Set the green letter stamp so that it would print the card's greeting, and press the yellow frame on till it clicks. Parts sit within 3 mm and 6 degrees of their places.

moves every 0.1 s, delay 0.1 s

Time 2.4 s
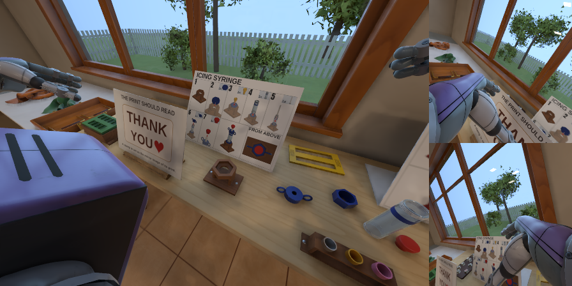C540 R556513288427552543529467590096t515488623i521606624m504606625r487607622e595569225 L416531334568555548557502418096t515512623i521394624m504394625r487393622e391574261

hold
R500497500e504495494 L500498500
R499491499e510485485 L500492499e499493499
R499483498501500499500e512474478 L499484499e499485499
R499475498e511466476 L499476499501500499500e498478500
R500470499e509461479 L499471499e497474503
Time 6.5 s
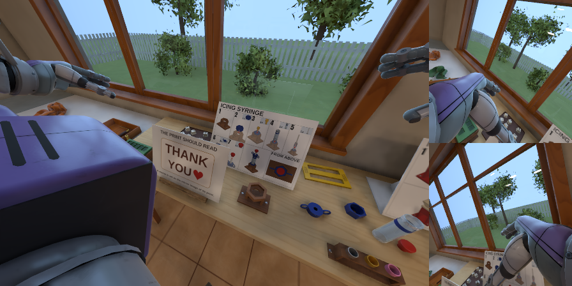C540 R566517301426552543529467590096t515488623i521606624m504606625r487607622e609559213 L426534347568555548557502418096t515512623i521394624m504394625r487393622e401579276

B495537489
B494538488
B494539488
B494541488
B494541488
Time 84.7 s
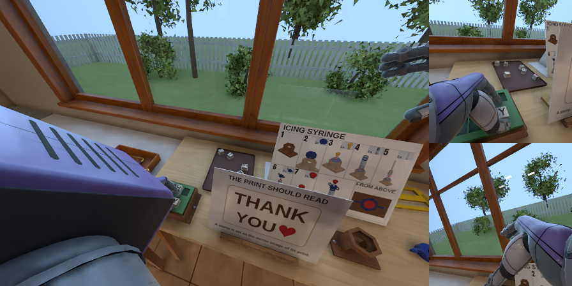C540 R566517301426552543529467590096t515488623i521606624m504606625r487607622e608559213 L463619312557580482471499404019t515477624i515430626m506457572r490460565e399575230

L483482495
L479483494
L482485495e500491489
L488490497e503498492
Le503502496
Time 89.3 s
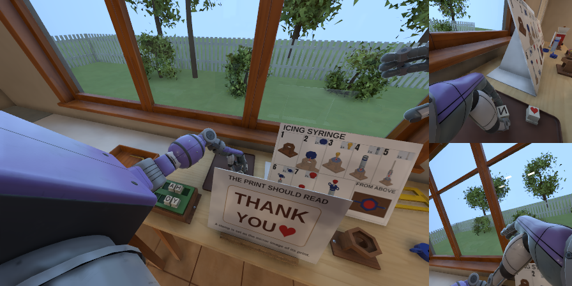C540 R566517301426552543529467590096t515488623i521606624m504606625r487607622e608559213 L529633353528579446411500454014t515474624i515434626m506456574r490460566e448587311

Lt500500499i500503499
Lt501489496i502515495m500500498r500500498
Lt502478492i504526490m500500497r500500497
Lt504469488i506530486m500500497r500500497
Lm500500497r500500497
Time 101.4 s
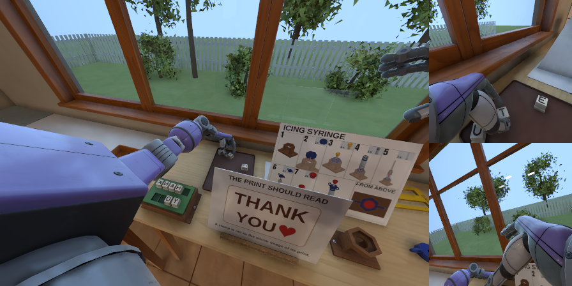C540 R566517301426552543529467590096t515488623i521606624m504606625r487607622e608559213 L520632382531587461422500437019t515477624i515429626m506457574r490460566e457577321

hold
hold
Lt500497500i500504500
Lt499492500i500509500
hold
Lt500491498i501509497m500500499r500500499
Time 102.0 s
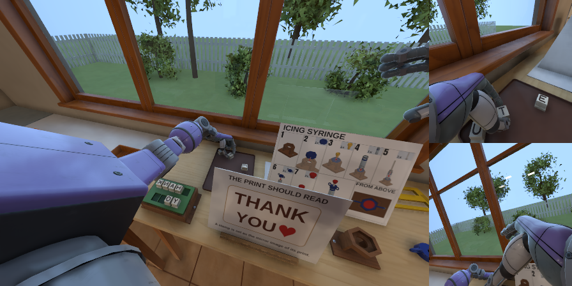C540 R566517301426552543529467590096t515488623i521606624m504606625r487607622e608559213 L520633382531587461423500437014t515474624i515433626m506457574r490460566e457578321

Lt502481494i503519493m500500497r500500497
Lt504471489i505528488
L500499500t504470488i505528488m500500497r500500497
L500496500i505528488m500500497r500500497
L500492500m500500497r500500497
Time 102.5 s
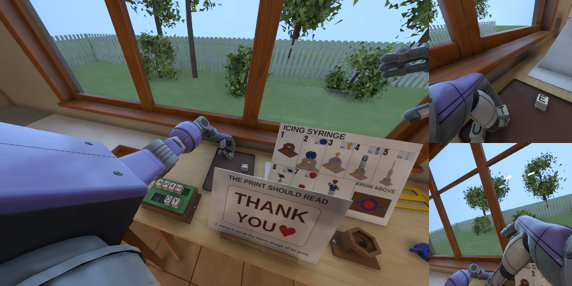C540 R566517301426552543529467590096t515488623i521606624m504606625r487607622e608559213 L520633382531587461423500437008t515470624i515437625m506456571r490460563e457578321

L500483500i505529487m500500497r500500497
L500475500m500500497r500499497
L500469500500500499500
L499469500m500500497r500499498
L500479499
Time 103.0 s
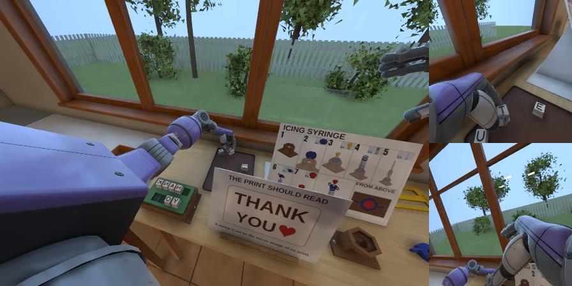C540 R566517301426552543529467590096t515488623i521606624m504606625r487607622e608559213 L520623382532587461423500437008t515469624i516437625m506456566r490459558e453577321

L500491500500500500500
Lm500499498r500499499
hold
L499500499
L495495494499499497500
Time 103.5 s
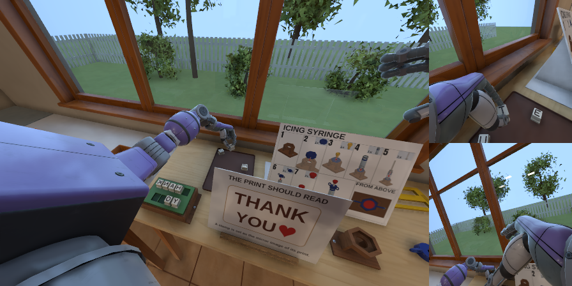C540 R566517301426552543529467590096t515488623i521606624m504606625r487607622e608559213 L520618382532587462423500437008t515469624i516437625m506455563r490458556e451576321

L488491487499497494500
L477491475499493491500e450514477
L468494464498490490500
L465494459498489491500
L466493457498488493500
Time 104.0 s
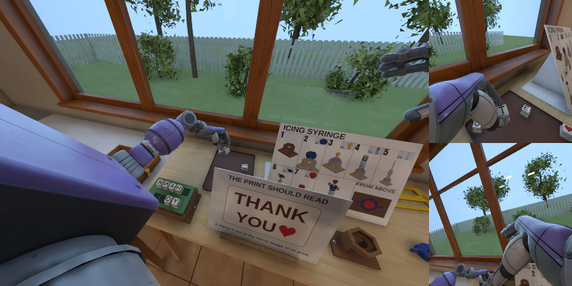C540 R566517301426552543529467590096t515488623i521606624m504606625r487607622e608559213 L510614371546581464430508429008t515469624i516437625m506455563r490458556e433581313

L468490456498487497500
L470488456498487501500
L469489456497487504500e454482459
L468493457495487504500
L467494459492488504500
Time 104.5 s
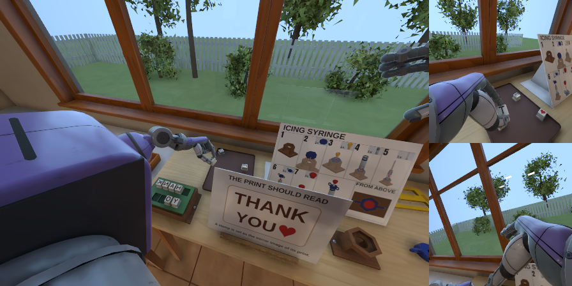C540 R566517301426552543529467590096t515488623i521606624m504606625r487607622e608559213 L494609349553580474449506414008t515469624i516437625m506455563r490458556e404575291

L465492461490489503500
L464494463489490503500
L462498463489490502500
L467507467490491502500
L474515474492493501500
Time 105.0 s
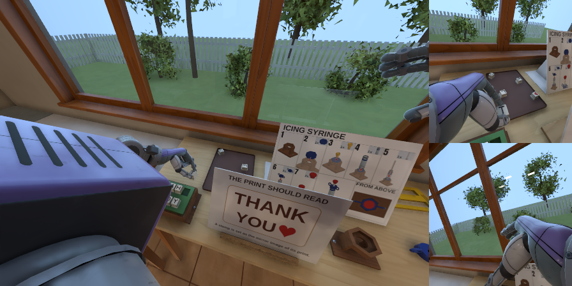C540 R566517301426552543529467590096t515488623i521606624m504606625r487607622e608559213 L476606330555578472467490406008t515469624i516437625m506455563r490458556e393573266

L484518484494495501500
L493516494497498500500
L498510499
Lt505471488i504528488r499499500
hold
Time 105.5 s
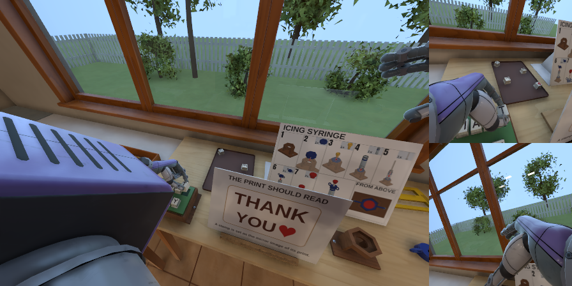C540 R566517301426552543529467590096t515488623i521606624m504606625r487607622e608559213 L471613324557577470472483405008t515469624i516437625m506455563r490457556e392573254

hold
L500502500
L500504499
L499506499499500500500
L499506499
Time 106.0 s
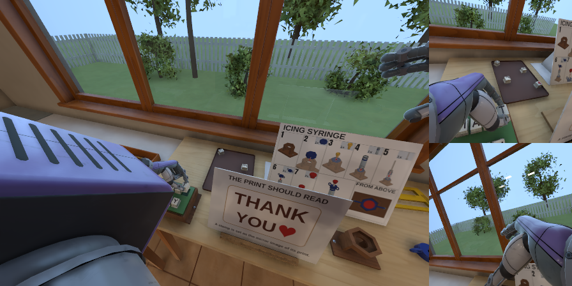C540 R566517301426552543529467590096t515488623i521606624m504606625r487607622e608559213 L471614323556577469472483406008t516469624i516437625m506455563r489457556e392573254

L500506500499499499500
L500506500
L500506500
L500506500
L500506500
